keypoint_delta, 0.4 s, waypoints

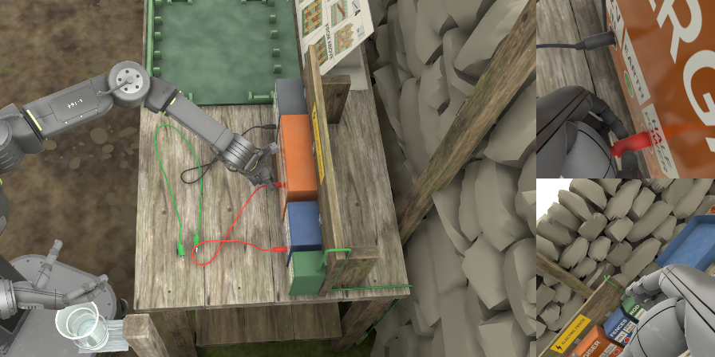R -273 984 332, 53 14 84, 80 23 -55, 81, tips 13 -10 103, 18 89 104, 3 90 105, -11 90 102, -24 88 86. L 95 1381 685, 57 66 -49, 9 -64 -76, 6, tips 14 -27 90, 15 -53 93, 6 -38 53, -9 -36 47, -18 -35 43. Base. Camera 1436, 5 89 46, 100 -6 0

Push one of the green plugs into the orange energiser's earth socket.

R500500500500500500500500500 L500500500501493493499505507t500507500i499494499m500501507r500502505l500502505 B500500500
